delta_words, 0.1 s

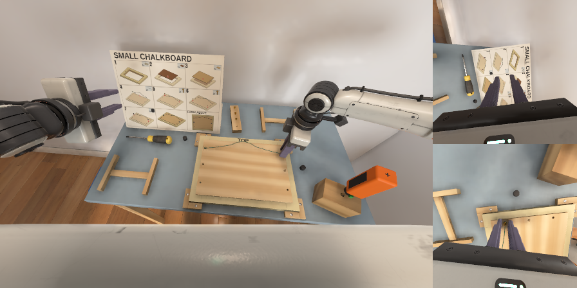R 254 523 308, 0 100 0, -34 0 -94, 18. L -295 318 362, 1 52 85, 1 -85 52, 30. Base. Head 0 57. Camera 569, 0 84 55, 100 0 0

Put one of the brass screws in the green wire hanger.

R left 1 up 4 away 1 tipaway 0 open 5 L right 0 B500500500
